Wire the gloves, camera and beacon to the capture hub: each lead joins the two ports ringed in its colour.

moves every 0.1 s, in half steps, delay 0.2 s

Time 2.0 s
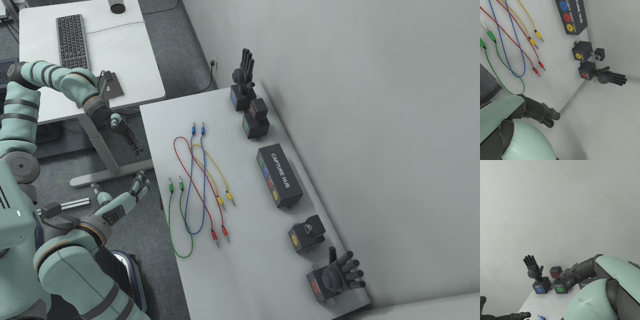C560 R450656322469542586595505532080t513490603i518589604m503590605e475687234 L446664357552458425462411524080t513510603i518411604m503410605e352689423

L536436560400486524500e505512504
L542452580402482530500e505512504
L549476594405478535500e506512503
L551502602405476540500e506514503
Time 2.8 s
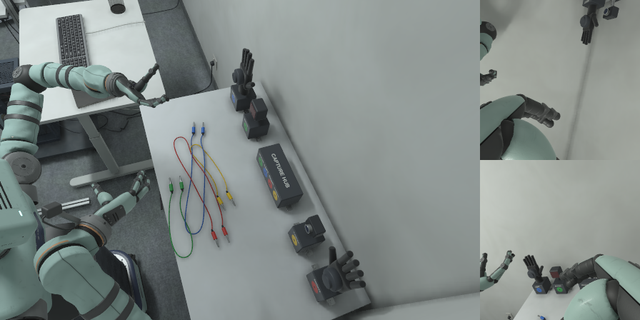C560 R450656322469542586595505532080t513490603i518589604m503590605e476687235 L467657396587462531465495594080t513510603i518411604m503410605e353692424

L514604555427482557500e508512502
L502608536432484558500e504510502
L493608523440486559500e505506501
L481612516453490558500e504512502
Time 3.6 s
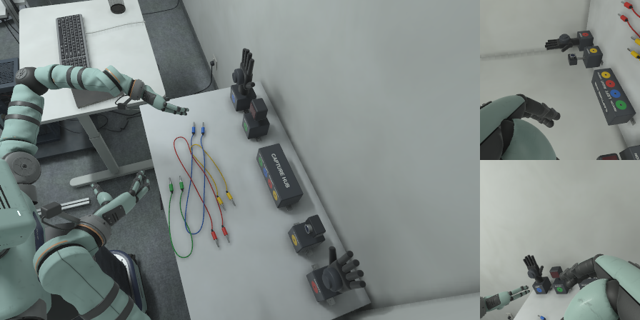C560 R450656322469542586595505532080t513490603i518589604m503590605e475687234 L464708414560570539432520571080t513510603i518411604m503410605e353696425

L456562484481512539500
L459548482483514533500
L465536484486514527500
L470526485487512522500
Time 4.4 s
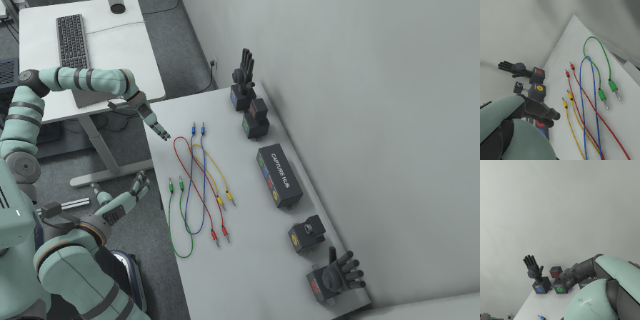C560 R450656322469542586595505532080t513490603i518589604m503590605e475687234 L449730408529595512440508580080t513510603i518411604m503410605e352698425

hold
hold
hold
hold
hold
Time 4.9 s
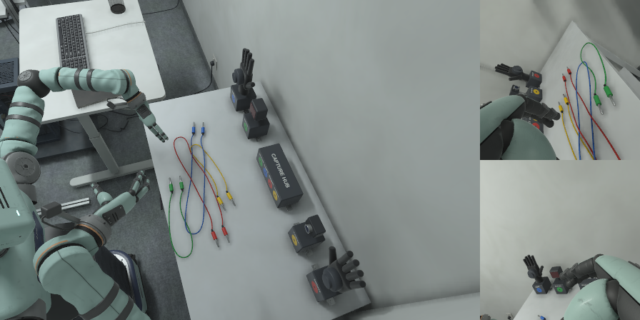C560 R450656322469542586595505532080t513490603i518589604m503590605e475687234 L448730407527596510441508580080t513510603i518411604m503410605e352698425

L498492497
hold
hold
L496496498
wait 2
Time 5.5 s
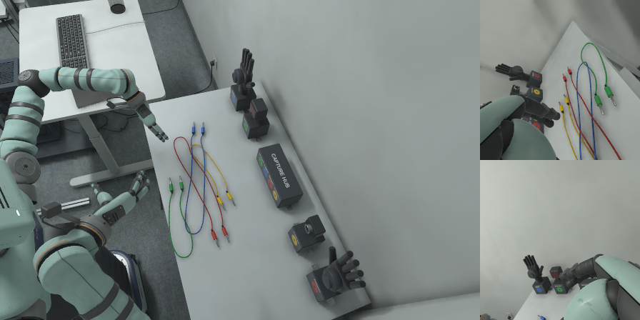C560 R450656322469542586595505532080t513490603i518589604m503590605e475687234 L448729407527596511441508580080t513510603i518411604m503410605e352698425

R496498498501498502500
R492500502503496505500e501506502
R484504509504492511500e503510501
R476506514504488519500e504512502
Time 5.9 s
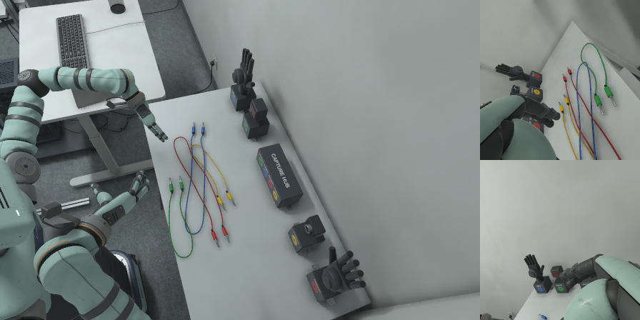C560 R449656323467540585594506533080t513490603i518589604m503590605e476687234 L448729407527596511440508580080t513510603i518411604m503410605e352698425

R466508518506482526500e503514505
R458510520507478535500e505520504
R452510521509474546500e505524504
R444504519508470558500e505526504
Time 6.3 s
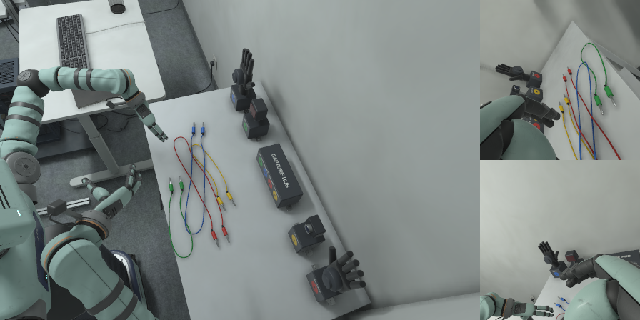C560 R442659327449528581586523546080t513490603i518589604m503590605e476689235 L448729407527596511440508580080t513510603i518411604m503410605e352698425

R439500515507468570500e506530506
R439492511506466585500e505534509
R446482506504466597500e504536507
R457472502498466610500e504538507
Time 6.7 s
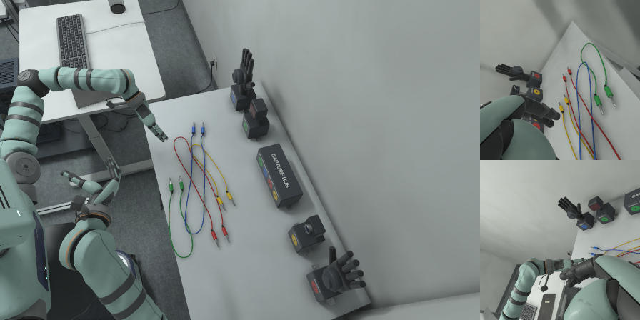C560 R428658331427489567550557565080t513490603i518589604m503590605e477695237 L448729407527596511440508580080t513510603i518411604m503410605e352698425

R475462501492464621500e503540510
R501458502489464632500e503544510
R532462507483468640500e502546508
R562472515480468647500e501548509
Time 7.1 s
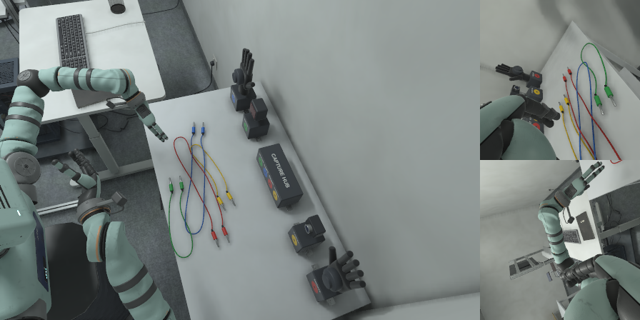C560 R424648332451430552469570565080t513490603i518589604m503590605e478702238 L448729407527596511440508580080t513510603i518411604m503410605e352698425

R588490523478470652500e497550511
R607520532478476655500e498552508
R619554537479480654500e496550509
R622590537480488651500e494550506
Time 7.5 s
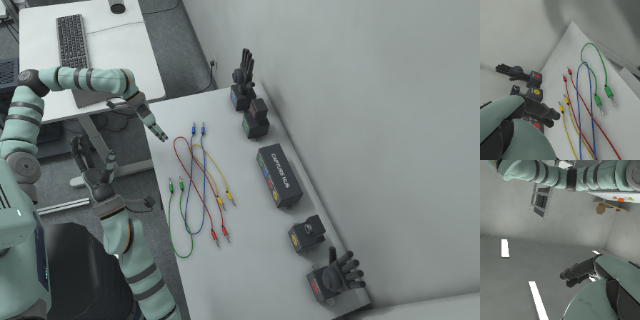C560 R445647338530428562410499543080t513490603i518589604m503590605e478711240 L448729407527596511441508580080t513510603i518411604m503410605e352698425

R615620534480496647500e494546506
R600646524482506638500e493542504
R582664512481516630500e493538504
R557668499481522618500e490534503
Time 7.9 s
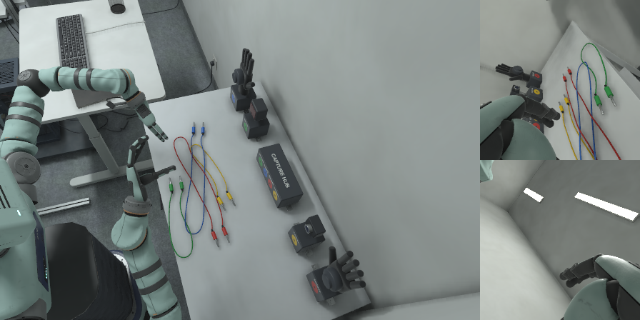C560 R472675346572501570457422545080t513490603i518589604m503590605e476721241 L448730407527596511440508580080t513510603i518411604m503410605e352698425

R538668485479528603500e490534503
R520660474477534588500e491530505
R505646465476534574500e491528505
R494626459478534562500e492524502
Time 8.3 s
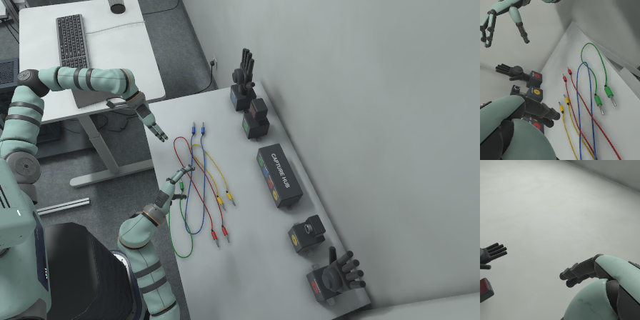C560 R481715343557564551533425557080t513490603i518589604m503590605e474729242 L448729407527596511440508580080t513510603i518411604m503410605e352698425

R489604458480532549500e493520504
R486584460480526537500e493518504
R486566464481520527500e495516503
R487548470484518521500e495510503
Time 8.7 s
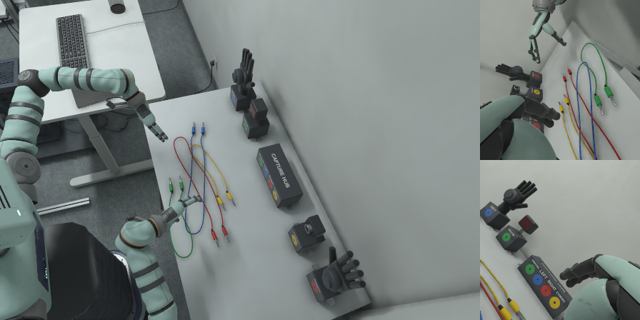C560 R479740334536589529571454554080t513490603i518589604m503590605e472734242 L448729407527596511441508580080t513510603i518411604m503410605e352698425

R490532478488514514500e498506504
R493518483493508509500
R497508490
R498500497498500501500
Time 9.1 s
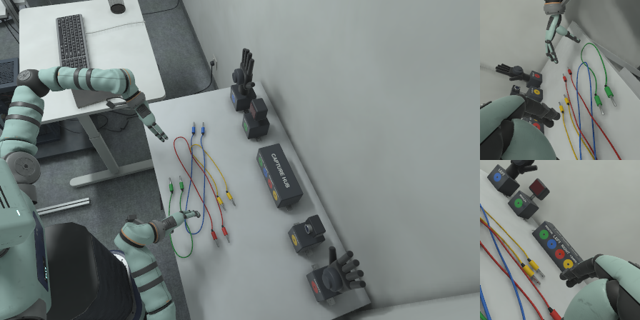C560 R476749329528594518581467549080t513490603i518589604m503590605e471736242 L448729407527596510441508580080t513510603i518411604m503410605e352698425

hold
hold
hold
hold
R498494497
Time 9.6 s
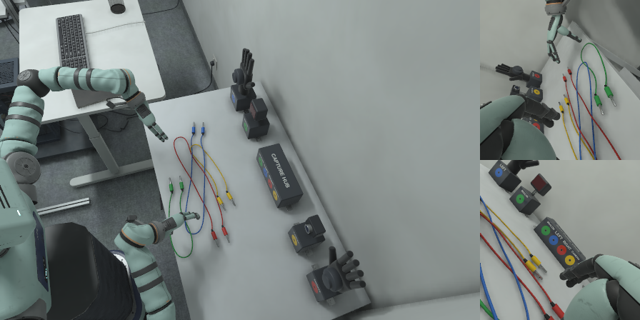C560 R476750329527595517581468550080t513490603i518589604m503590605e471736242 L448729407527596511441508580080t513510603i518411604m503410605e352698425

hold
R498494497
hold
hold
hold
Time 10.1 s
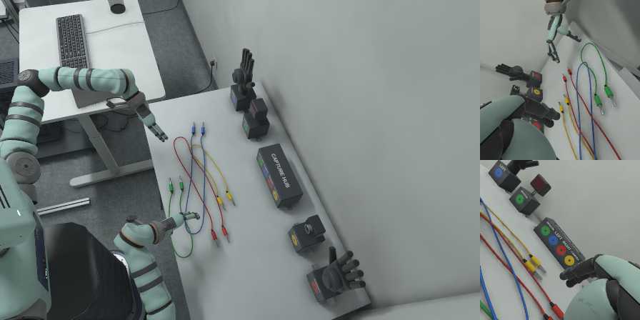C560 R476749328527595517581468550080t513490603i518589604m503590605e472736242 L448729407527596511441508580080t513510603i518411604m503410605e352698425

B502501500
B511506499
B523512497
B534518495
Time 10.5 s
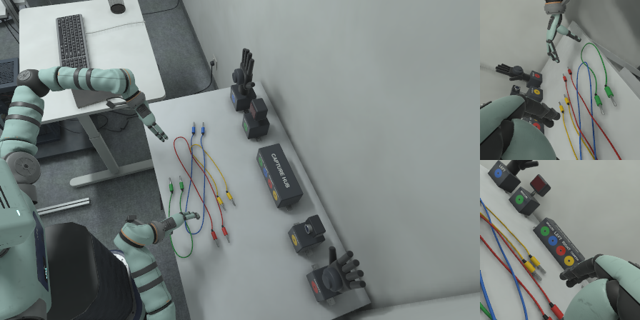C560 R477748329528595517581467549080t513490603i518589604m503590605e473736244 L449728408528595511441508580080t513510603i518411604m503410605e354698427

B543523494
B549526493
B551527493
B551527493
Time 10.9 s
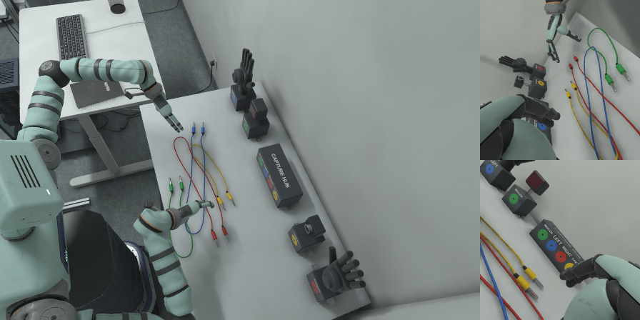C560 R492749343528595516582468548080t513490603i518589604m503590605e486736257 L466730423527596510442508581080t513510603i518411604m503410605e370699442

B547525494
B540521495
B530516496
B519510497
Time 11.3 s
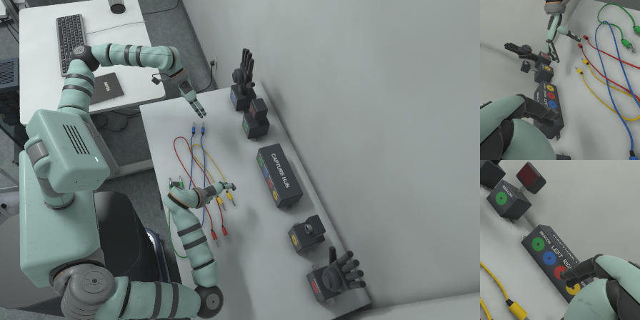C560 R509749359528595515583468547080t513490603i518589604m503590605e501736272 L484730439527596509444508582080t513510603i518411604m503410605e388698460

hold
hold
hold
hold
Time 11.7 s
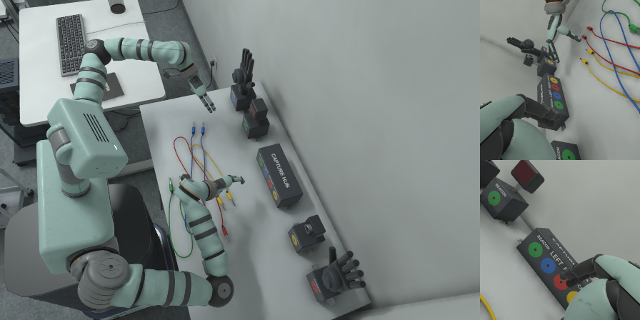C560 R513749362528595516583468546080t513490603i518589604m503590605e504736275 L488729442528596509444508582080t513510603i518411604m503410605e392697464

hold
hold
hold
hold
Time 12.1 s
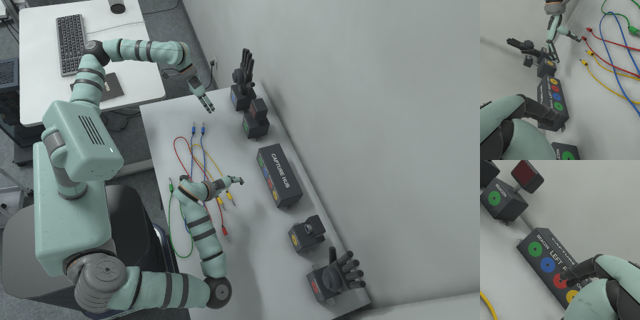C560 R513749362528595515583468546080t513490603i518589604m503590605e504736276 L488730442528596509444508582080t513510603i518411604m503410605e393698464

R497496495
hold
Rt500503501i500497501m500497500
R500500500t500509501i500491501m500491500
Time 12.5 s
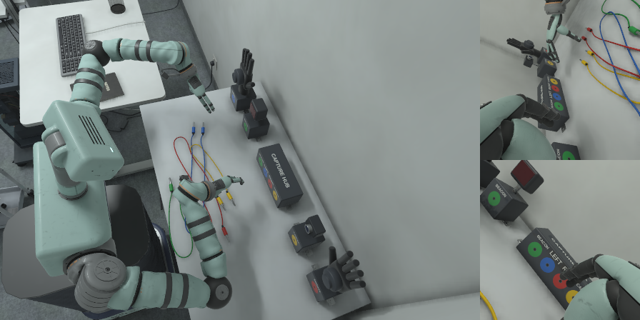C560 R513749361528595516583468546080t513490603i518589604m503590605e504736276 L488729442528596509444508582080t513510603i518411604m503410605e393698464

R499502498499500503500t500512501i500489501m500488500
R499504498497500506500t500512500i500488500m500488500
R500508500497500506500t500511500i500490500m500488500
R502510499497500506500t500511500i500489500m500488500
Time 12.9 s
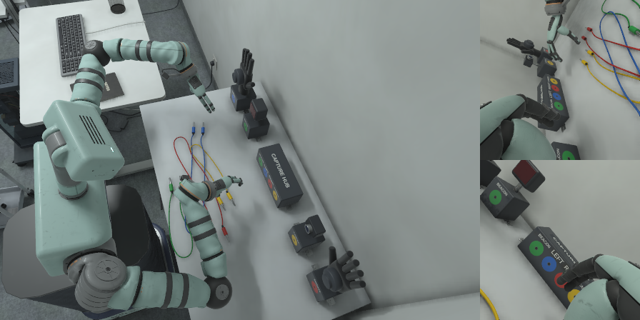C560 R513750362526596514584470546063t513501605i518577606m503578605e504736276 L488729442528596509444508582080t513510603i518411604m503410605e393698464

R502510499497500506500t500513500i500489500m500488500
R500510500497500506500t500512500i500489500m500488500
R500510500495500508500t500510500i500495500m500495500
R502508499495500508500t500503500i500494500m500495500
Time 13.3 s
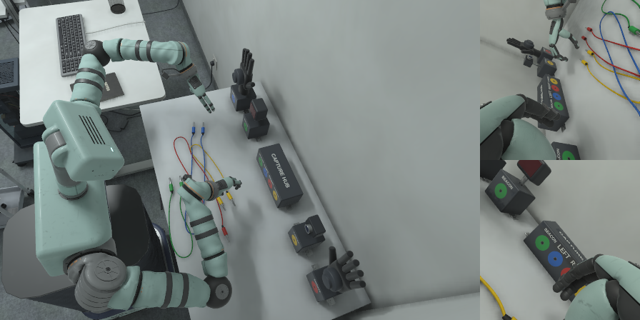C560 R513753362521597512585476547035t513515605i518563606m503563605e504736276 L488729442528596509444508582080t513510603i518411604m503410605e393698464

R502508499497500506500t500503500m500496500
R502510499497500506500t501511497i500491498m500495499
R502510499497500506500t500502500i500499500m500499500
R502510499497500506500i500501500
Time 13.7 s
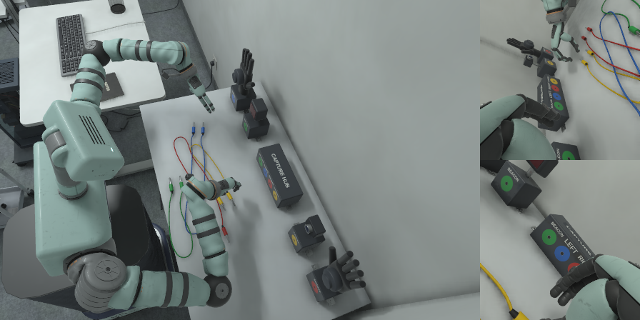C560 R514756362515598509586482548021t513522604i518556605m504557605e504737277 L488729442528596509444508582080t513510603i518411604m503410605e393698464

R500510500497500506500
R500510500497500506500
R502510499497500506500
R502510499497500506500
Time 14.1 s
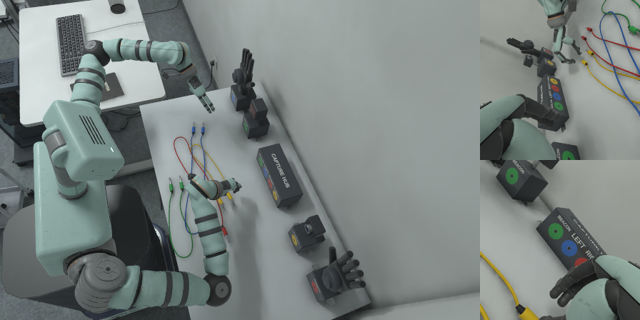C560 R514759363510599506587488548022t513522605i518557605m504557605e504737277 L488729442528596509444508582080t513510603i518411604m503410605e393698464

R500510500495500508500
R500510500495500508500
R500508500497500506500
R503510501497500506500
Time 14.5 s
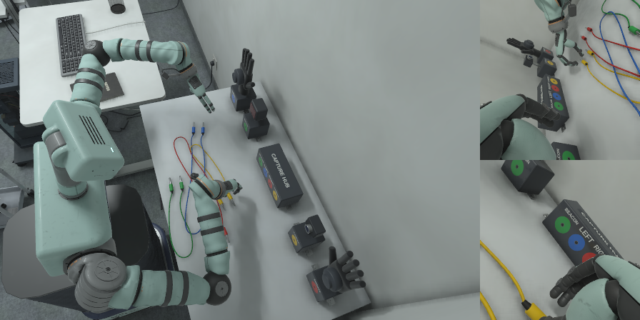C560 R514762363504600502587495549022t513522605i518557605m504557605e503737278 L488729442528596509444508582080t513510603i518411604m503410605e393698464

R502512499
R501516497498500504500
R499518498
R499514498
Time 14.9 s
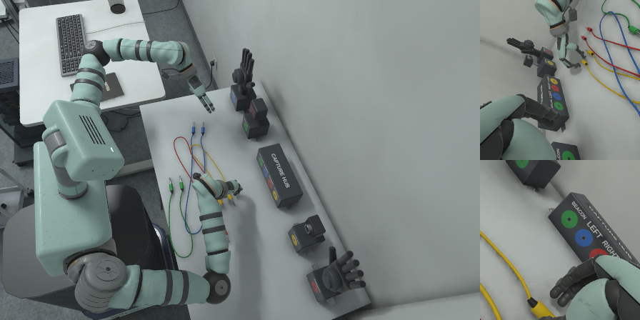C560 R515766363500600500587500549022t513522605i518557605m504557605e503738279 L488729442528596509444508582080t513510603i518411604m503410605e393698464

R499510498
hold
hold
Rt500501500m500499500
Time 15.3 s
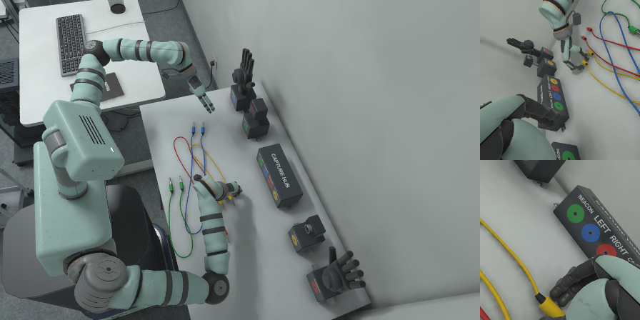C560 R515769363500600500587500549022t513522605i518557605m504557605e502740279 L488729442528596509444508582080t513510603i518411604m503410605e393698464

Rt500505500i500495500m500495500
hold
Rt500506500i500495500m500495500
Rt500506500i500495500m500495500
Rt500506500i500495500m500495500
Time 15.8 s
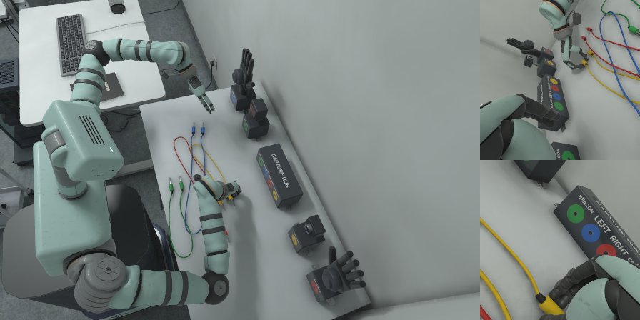C560 R515769363500600500587500549014t512525605i518552605m504552605e502740279 L488729442528596509444508582080t513510603i518411604m503410605e393698464

Rt500502500i500495500
Rt501509497i500496498m500498498
Rt502517494i499492496m500496497
R499492498t502523491i499489495m500494497
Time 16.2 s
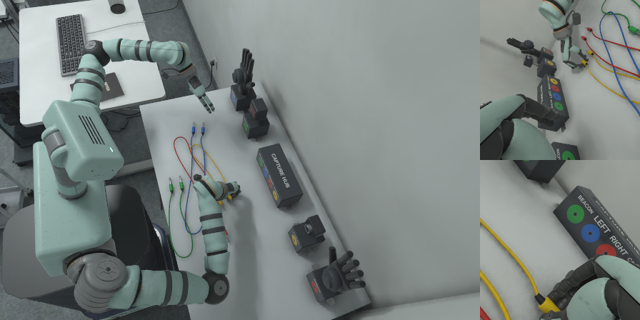C560 R515769363500600500587500549010t512526605i518549606m503550606e502740279 L488729442528596509444508582080t513510603i518411604m503410605e393698464

R500482496
R502470492502496499500t502520492i500487495
R508462486501490497500m501493497
R519462470500476493500i499487495
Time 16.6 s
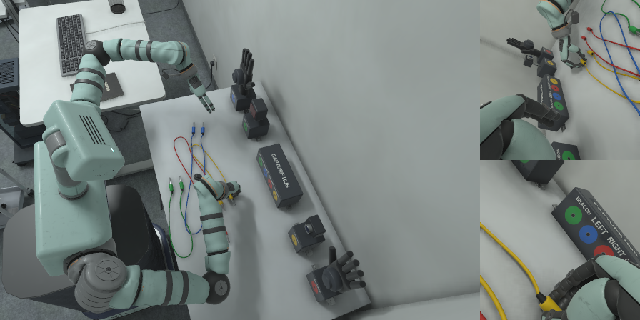C560 R515765363500600500587500550008t512529605i518550605m503550605e503738278 L488729442528596509444508582080t513510603i518411604m503410605e393698464

R534466452500462488500
R544472437501452486500
R551478428503444485500
R553482425501442486500
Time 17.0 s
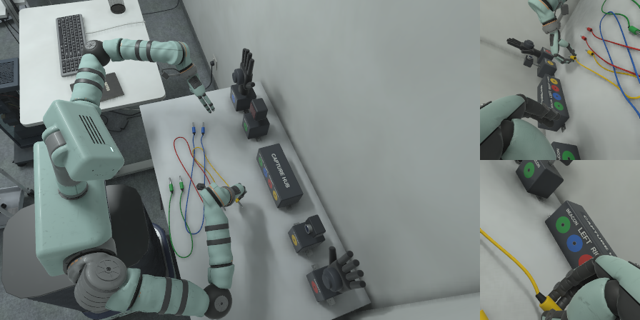C560 R523759354508600502570493571008t513529604i517550605m504550605e503734263 L488729442528596509444508582080t513510603i518411604m503410605e393698464

R554484426497442488500
R553488429490442492500
R554494431482444497500
R554500434474446504500
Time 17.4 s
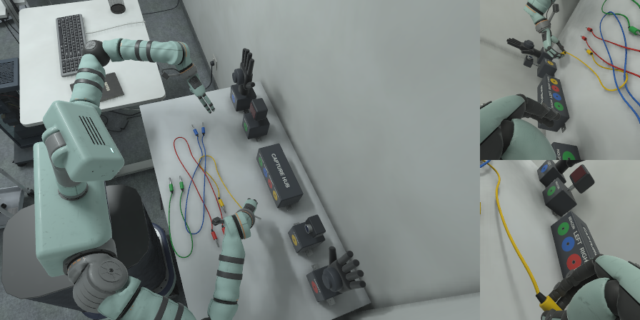C560 R535756337515599504532491594008t513529604i517550605m504550605e499729245 L488729442528596509444508582080t513510603i518411604m503410605e392698464

R553504436471448506500
R550504438469448507500
R547506442469450507500
R545510457475460505500
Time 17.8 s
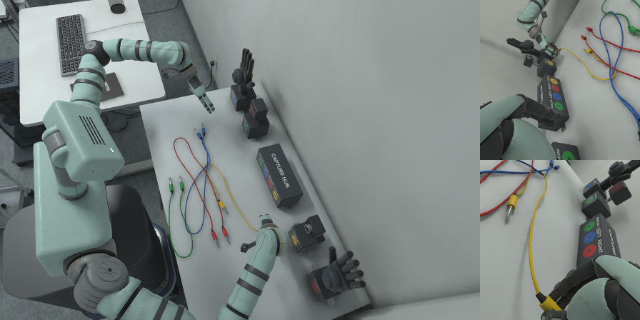C560 R547757322512599489492512599008t513529604i517550605m504550605e502722247 L488729442528596509444508582080t513510603i518411604m503410605e393698464

R539512472481472504500
R527512486489484502500
R515510498
R505504501
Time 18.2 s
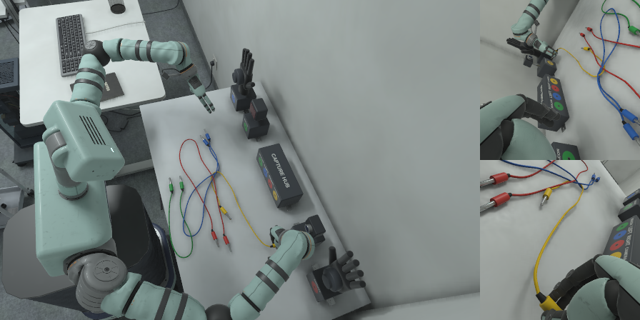C560 R556760315512597479469523592008t513529604i517550605m504550605e506719256 L488729442528596509444508582080t513510603i518411604m503410605e392698464

R500498500499500498500
hold
R497498499
hold
hold
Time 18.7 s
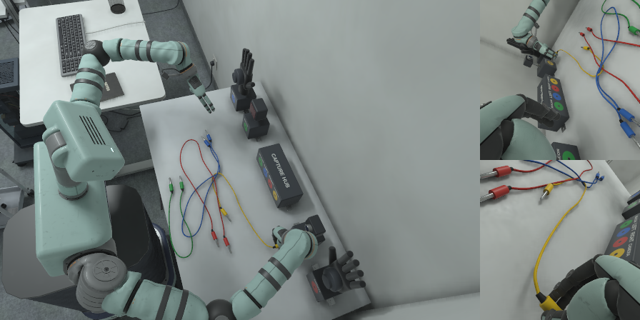C560 R557761316512597478469524592008t513529604i517550605m504550605e506720258 L488729442528596509444508582080t513510603i518411604m503410605e392698464

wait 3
R503498501
R508498502500498500500
R511498503
R514498504498500501500
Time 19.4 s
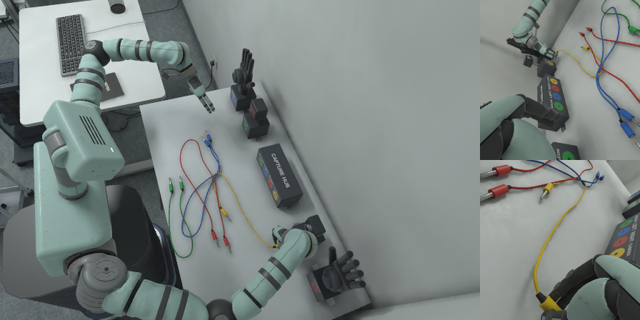C560 R558761316512597478469524592008t513529604i517550605m504550605e507720259 L488729442528596509444508582080t513510603i518411604m503410605e392698464

R514496504
R515494505
R514496504
R514498504
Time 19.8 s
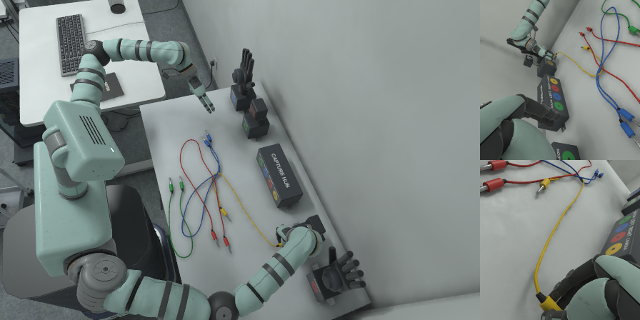C560 R561761317512597478468525592008t513529604i517550605m504550605e508719264 L488729442528596509444508582080t513510603i518411604m503410605e392698464

R511496503
R510496501
hold
hold
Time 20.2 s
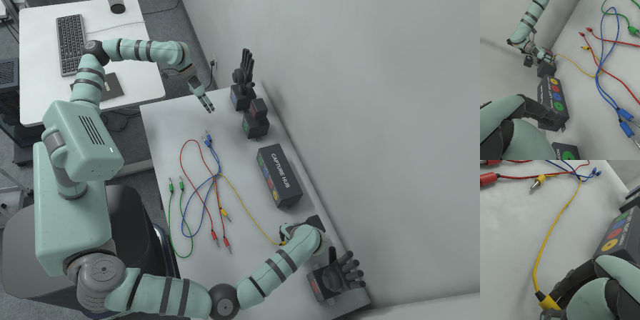C560 R564761318512597478468525591008t513529604i518550605m504550605e509718268 L487729442528596509444508582080t513510603i518411604m503410605e393698464

hold
R499498498501502497500t500516494i500489496
R496498498502504496500t500507498i500495499m500497499
R496498498505506492500t500499500i499500500m500501500
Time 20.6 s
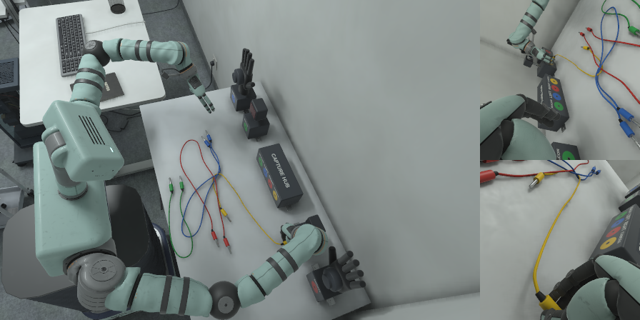C560 R564761318512597478468525591008t514529604i518550605m504550605e509718268 L488729442528596509444508582080t513510603i518411604m503410605e393698464

R495498496507510489500i499501500
R490498494510518482500t500499500i500502500m500502500
R484498493513522478500t501499500i500503500m500502500
R478496490512522477500t501497500i500504500m500504500
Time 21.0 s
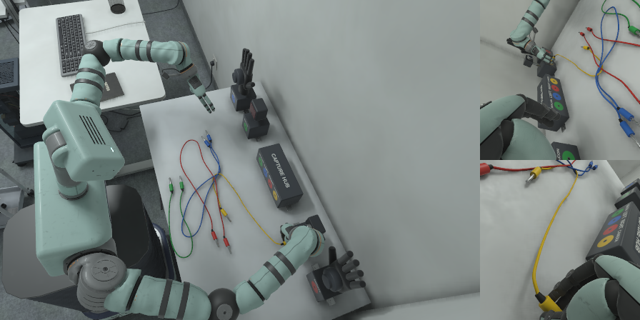C560 R564761318518596480476524594012t513527605i517551606m504552606e507721259 L488729442528596509444508582080t513510603i518411604m503410605e392698464

R474496487513522478500t501497500
R481496491509512488500
hold
R500498500500500500500
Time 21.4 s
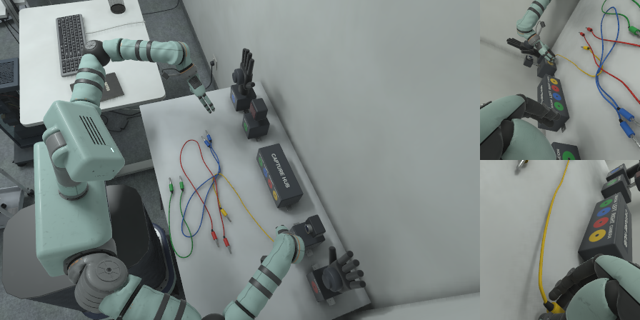C560 R560761317531594485496517598019t514524605i518555606m504556606e501723246 L488729442528596509444508582080t513510603i518411604m503410605e392698464

hold
hold
Rt499504500i500496500m499496500
R498496497t499507500i500494500m499494500
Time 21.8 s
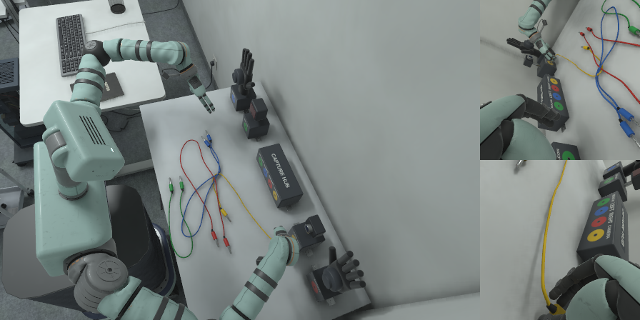C560 R560761317531594485496517598020t514523605i518555606m504556606e501723246 L488729442528596509444508582080t513510603i518411604m503410605e392698464

Ri500494500m500496500
Rt499506500i500494500m500500499
Rt500506500i500494500
Rt500501500i500493500
